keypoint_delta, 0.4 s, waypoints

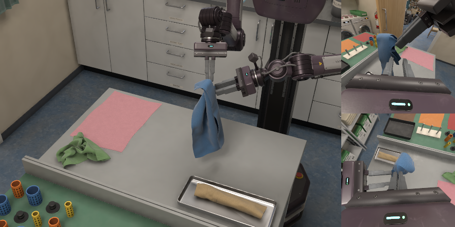R 123 847 1265, -3 81 -58, -100 0 5, 3. L 156 891 1262, -94 35 0, 0 0 100, 25. Base. Camera 2069, -1 62 78, 100 1 0

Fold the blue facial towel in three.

R500500500504500500495500500 L504504499500498508500498490 B500500500
